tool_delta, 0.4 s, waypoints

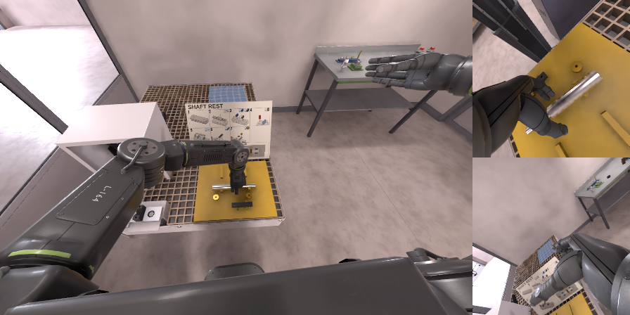R 301 145 361, -89 21 40, 44 24 87, 81, tips 13 -10 103, 18 89 104, 3 90 105, -11 90 102, -24 88 86. L -10 626 349, -3 90 44, -5 -44 90, 54, tips 13 -5 105, 20 -72 105, 6 -72 105, -8 -33 55, -18 -33 50. Base. Camera 1599, 0 79 62, 100 0 0

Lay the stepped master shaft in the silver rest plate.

R500500500500500500500 L500483530500499500469t500483500i500515500m500513500r500500500l500500499
